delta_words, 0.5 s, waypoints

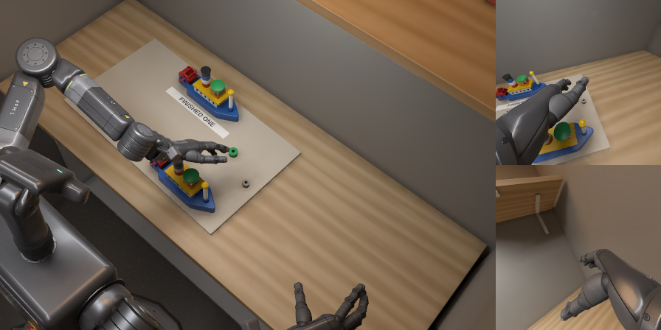R 184 1000 356, 29 33 90, 92 -34 -17, 96, tips 15 -12 123, 21 106 124, 4 106 125, -13 107 122, -28 104 102. L -71 1237 741, 37 87 -32, -63 -2 -78, 34, tips 70 -89 83, 24 -137 103, 4 -139 114, -17 -120 116, -36 -89 105. Base. Camera 1405, 3 85 53, 100 -3 0

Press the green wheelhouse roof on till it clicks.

R right 0 L right 0 close 34t475520506i494579524m501589486r505563492l504523497 B500500500
